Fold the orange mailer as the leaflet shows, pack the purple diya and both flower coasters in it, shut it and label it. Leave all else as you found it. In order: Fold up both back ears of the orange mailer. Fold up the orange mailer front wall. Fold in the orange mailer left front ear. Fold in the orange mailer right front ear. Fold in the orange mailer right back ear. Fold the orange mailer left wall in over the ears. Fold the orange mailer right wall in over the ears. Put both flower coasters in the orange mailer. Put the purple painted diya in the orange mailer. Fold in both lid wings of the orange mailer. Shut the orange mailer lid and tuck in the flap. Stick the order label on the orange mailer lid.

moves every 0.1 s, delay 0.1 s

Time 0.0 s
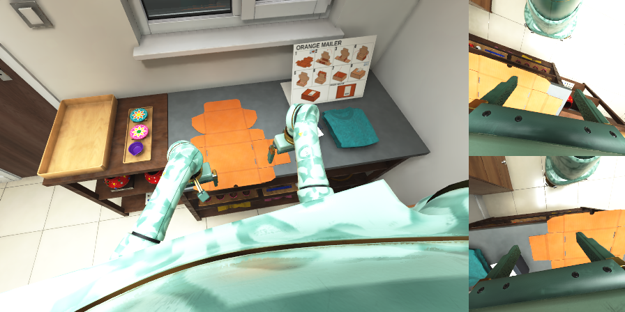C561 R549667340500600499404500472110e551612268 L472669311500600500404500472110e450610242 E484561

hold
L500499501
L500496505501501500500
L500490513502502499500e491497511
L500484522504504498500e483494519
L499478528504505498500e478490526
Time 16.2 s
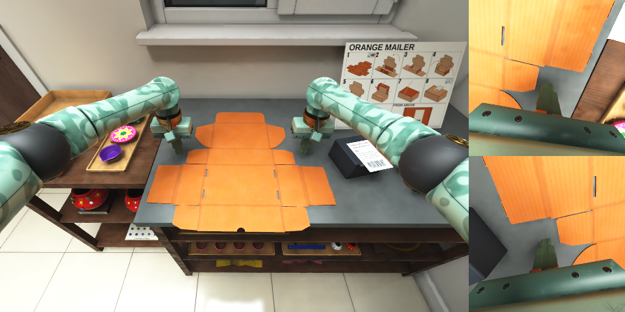C548 R560628369499600500400499500000e579562300 L457627367500600500400500500000e426559303 E502548

hold
hold
R500499500 L499498499
R499499500
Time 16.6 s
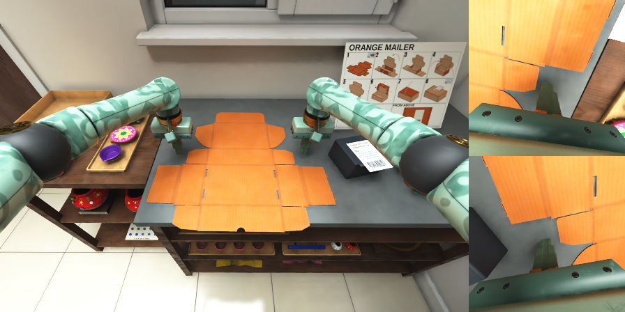C548 R560628369500600500400500501000e580562300 L457627367499600500400499500000e426559303 E502548

hold
hold
hold
R497508496 L502509500
R495516493 L503517500
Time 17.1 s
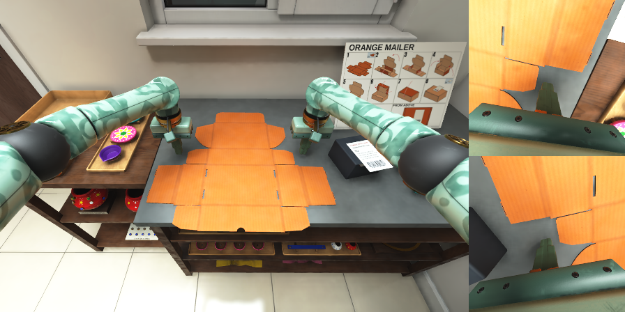C548 R560628369500600500400500501000e579562300 L456627367499600500400499500000e425559303 E502548

R496518494 L503518500
R498512498 L502512500
R499506499 L501506499
R499505499
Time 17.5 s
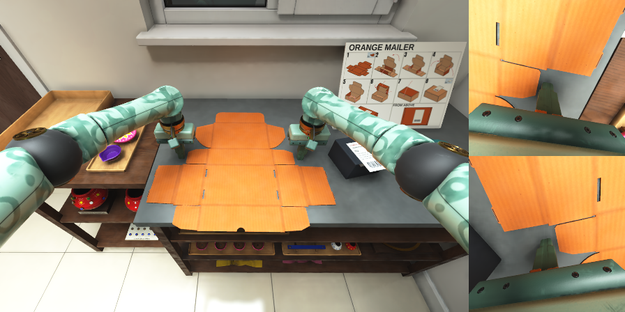C548 R559633368500600500400500501000e579565299 L458633367500600500400500500000e429563303 E502548

hold
hold
R492504499 L505502499
R487502499 L509501499
R486498499 L510501499
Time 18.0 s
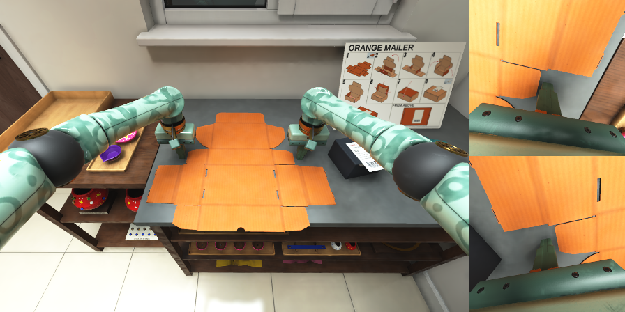C548 R558633368500600500400500501000e578565300 L458633368499600500400499500000e429563303 E502548

R491493499
R494485499500500506500
R490480500500500513500
R485479500500500519500
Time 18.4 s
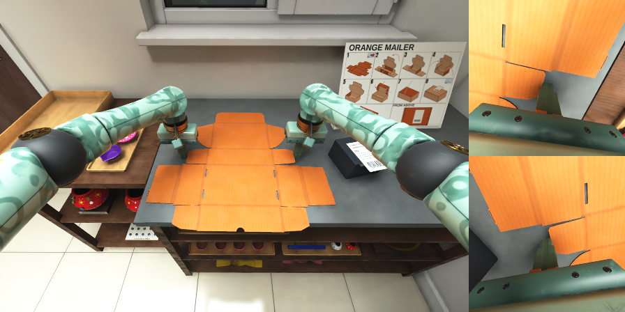C548 R555630367495600500400495501000e579564300 L460633367499600500400499500000e430563303 E502548

R481481500500500523500
R477490500500499526500
R473498500501500524500
R469497500502501507500
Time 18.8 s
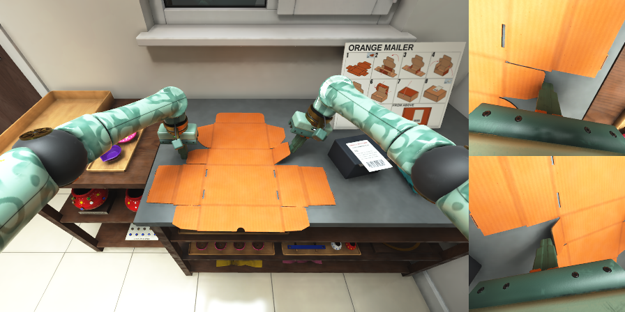C548 R548624368464593500407464500000e585565298 L460633367499600500400499500000e430563303 E502548

R465491500504501488500e489490507
R462494500506501478500e479486510
R466504500508502477500e473491508
R474514500509502483500
